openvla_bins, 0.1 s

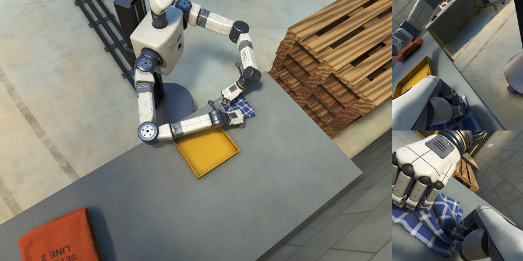R 215 -55 1312, 17 31 93, 89 -46 -1, 0, tips 15 40 124, 23 52 126, 4 44 124, -12 47 122, -28 49 109. L 170 -177 1371, -8 43 90, 90 -36 25, 0, tips 15 -43 125, 23 -53 126, 5 -50 127, -13 -48 122, -28 -50 109. Base. Camera 2006, 2 -40 -91

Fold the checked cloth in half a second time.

127 128 129 129 130 127 0 128 128 128 128 128 128 128 128 128 128 128 128 128 128 128 126 129 127 127 125 129 34 128 144 130 129 118 129 128 119 128 127 113 130 128 119 128 128 128 128
